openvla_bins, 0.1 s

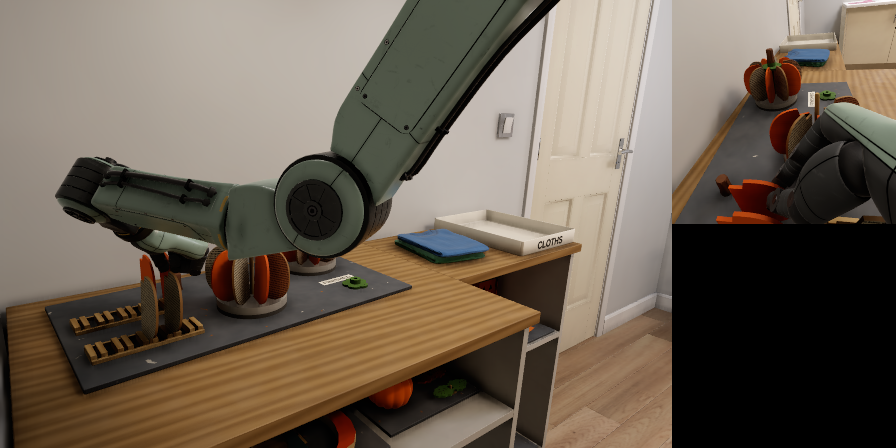R -296 71 839, -35 61 71, 87 -7 49, 0, tips 19 43 149, 22 61 150, 8 52 88, -13 49 78. Base. Camera 386, 2 -97 -24

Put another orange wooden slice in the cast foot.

128 120 126 128 128 128 0 128 128 128 128 128 128 128 128 127 128 128 127 128 128 128
